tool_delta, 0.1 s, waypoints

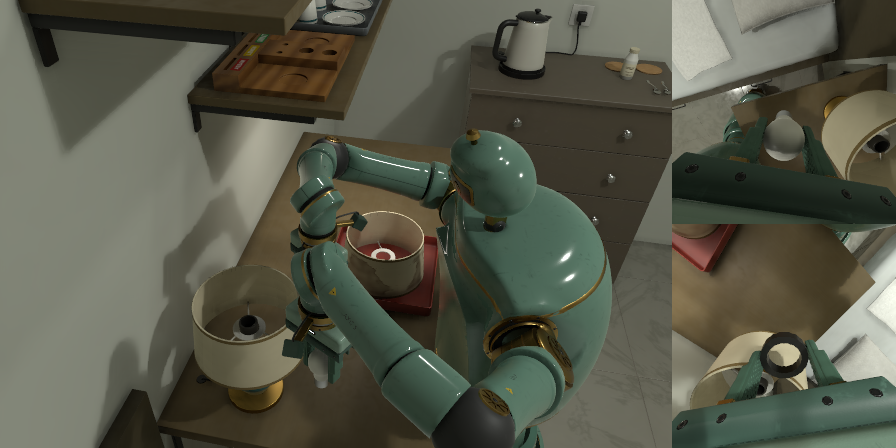R -20 774 780, 1 100 0, 66 -1 -75, 55. L -12 758 584, 0 100 0, -76 0 65, 43. Base. Camera 1083, 1 62 78, 100 -1 0

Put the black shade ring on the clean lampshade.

R439460491501499506485 L500500500500500500493 B500500500
